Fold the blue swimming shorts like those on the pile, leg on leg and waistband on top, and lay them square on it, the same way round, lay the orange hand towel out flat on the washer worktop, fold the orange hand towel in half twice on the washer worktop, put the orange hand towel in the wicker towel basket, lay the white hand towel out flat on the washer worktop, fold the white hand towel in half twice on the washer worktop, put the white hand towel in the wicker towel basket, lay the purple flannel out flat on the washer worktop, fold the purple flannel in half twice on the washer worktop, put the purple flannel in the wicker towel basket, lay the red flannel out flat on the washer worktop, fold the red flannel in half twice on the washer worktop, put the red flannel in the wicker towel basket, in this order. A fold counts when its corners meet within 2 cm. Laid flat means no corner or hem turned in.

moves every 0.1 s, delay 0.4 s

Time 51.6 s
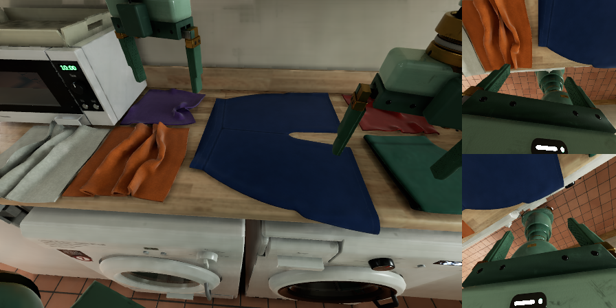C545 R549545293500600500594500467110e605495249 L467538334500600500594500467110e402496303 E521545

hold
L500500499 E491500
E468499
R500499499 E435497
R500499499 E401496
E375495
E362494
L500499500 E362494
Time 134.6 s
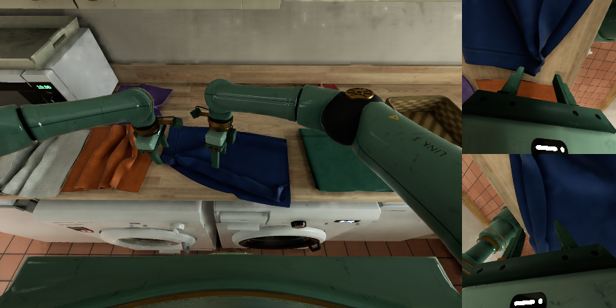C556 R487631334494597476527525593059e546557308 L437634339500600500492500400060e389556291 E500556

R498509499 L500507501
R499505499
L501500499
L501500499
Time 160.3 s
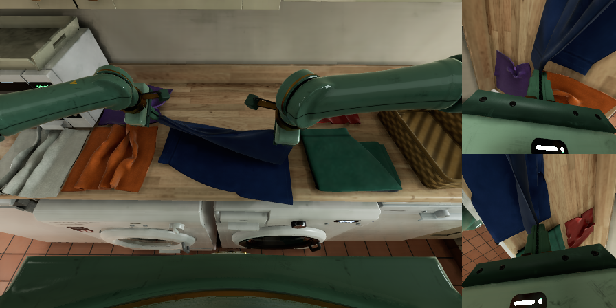C556 R529595340502588548510452587002e597534302 L433611366503586550495550414003e382550286 E500556

R502483529506500500500 L502494523505500500500
R502484529505500500500 L501495523504500500500
R501485529505500500500 L501496523504500499500
R500487529505500500500 L501496524504500500500
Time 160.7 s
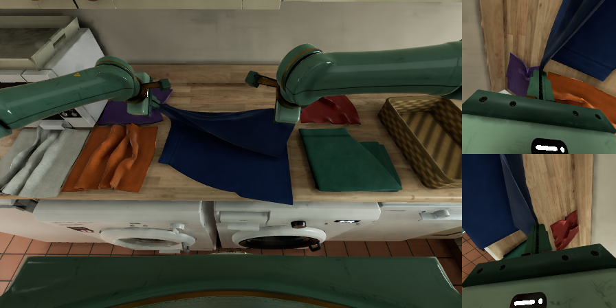C556 R529587352503583556509444582002e596531303 L433607375503582557495557418003e386550289 E500556

R501489526504500500500 L501497522504500500500e513498511
R501491523504500500500 L502497519
R501493517 L501498514502500500500
R500496511502500500500 L500498509502499500500
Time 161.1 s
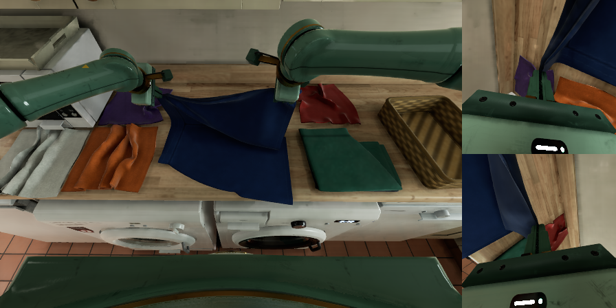C556 R529581365503579561509439578002e593531304 L434605386504579562495562421003e391551293 E500556

R500498506 L500499505
L500499501501500500500
R500499499 L500499499
hold
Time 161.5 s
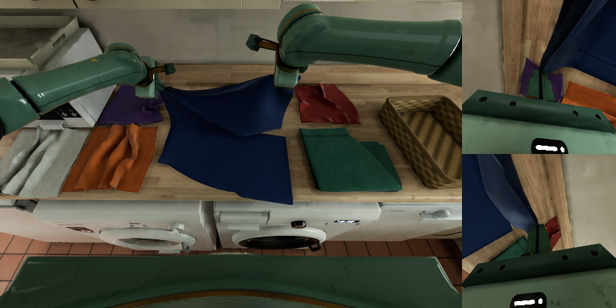C556 R529578373503577564510436576002e591531305 L434605392504577564496564423003e395550296 E500556

hold
hold
hold
hold
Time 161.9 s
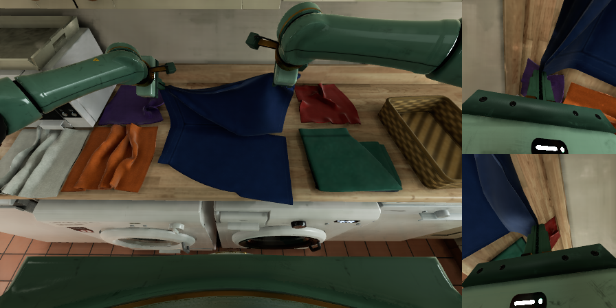C556 R529578374503576565509435576002e591531305 L434605393504576564496565424003e395550296 E500556

hold
hold
hold
hold
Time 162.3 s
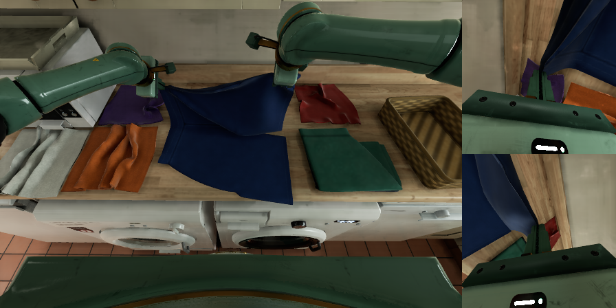C556 R529578374503576564510436576002e591531305 L434605393504576564496564424003e395550296 E500556

hold
hold
hold
hold
